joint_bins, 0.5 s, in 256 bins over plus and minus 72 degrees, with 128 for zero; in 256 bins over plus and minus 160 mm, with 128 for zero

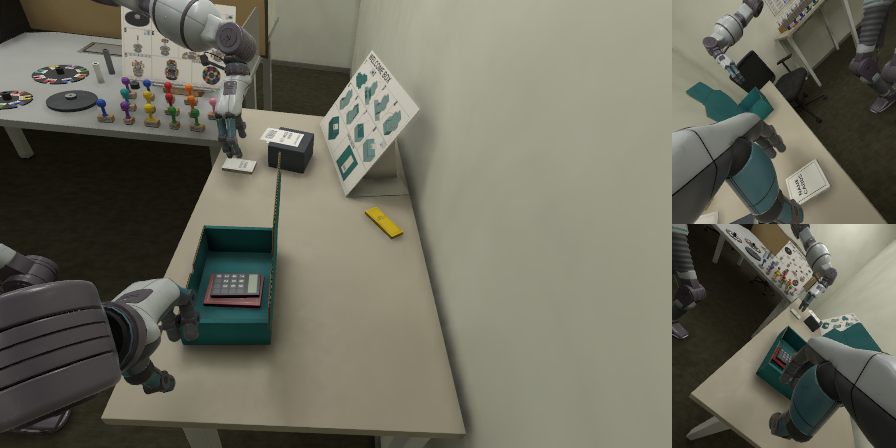R joints 75 64 -56 99 104 -66 -73, 671 -321 897, 17 1 -99, -4 100 0, 50, tips 22 23 153, 29 93 154, 6 93 154. L joints 71 67 -59 99 107 -61 -80, 635 344 836, 17 -1 -99, 7 100 0, 85, tips 21 -5 153, 30 -111 154, 5 -111 155. Torso joints 462. Base. Camera 836 -572 1384, 9 74 -67, 99 -2 11

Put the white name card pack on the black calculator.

128 128 128 129 128 128 128 107 128 128 128 128 128 128 128 128 128 128 119 123 114 130 120 125 177 128 127 128 128 130 128 129 129 128 128 128 128 128
